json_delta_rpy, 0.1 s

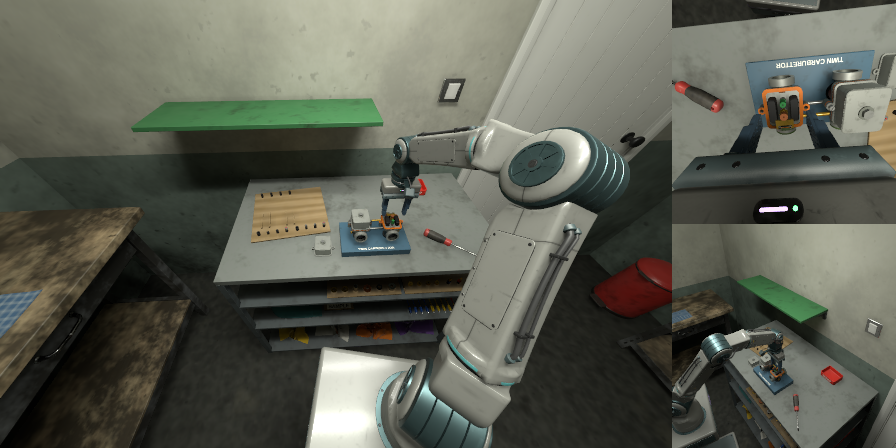R 582 40 154, -1 1 -100, -18 98 1, 58. Camera 3 160 671, 69 9 -72, 13 -99 0

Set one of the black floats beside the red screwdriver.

{"arm": {"position": {"x": -0.5, "y": -0.3, "z": 0.1}}}
